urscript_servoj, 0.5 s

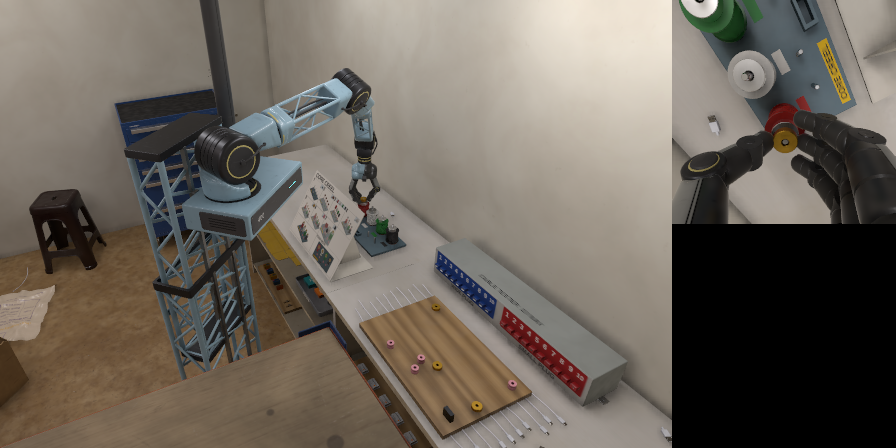R joints -64 79 28 66 -41 44 -92, 208 800 109, -1 0 -100, -97 -24 1, 25, tips 0 -24 175, 30 19 177, 0 25 178, -30 21 177. Torso joints 796. Base. Camera 759 -1016 1156, -30 79 -53, 94 34 -2
servoj([-1.1255, 1.3774, 0.4882, 1.1569, -0.7093, 0.7751, -1.6077])
rq_move(213)
set_thumb([0.000, -0.024, 0.175])
set_index([0.030, 0.019, 0.177])
set_middle([0.000, 0.025, 0.178])
set_ring([-0.030, 0.021, 0.177])
set_torso([0.796])
set_base([0.000, 0.000, 0.0000])

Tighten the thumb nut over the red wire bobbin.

servoj([-1.2156, 1.3407, 0.3121, 1.1582, -0.4647, 0.7181, -0.7954])
rq_move(239)
set_thumb([0.000, -0.016, 0.172])
set_index([0.030, 0.017, 0.176])
set_middle([0.000, 0.017, 0.176])
set_ring([-0.030, 0.019, 0.176])
set_base([0.000, 0.000, -0.0003])
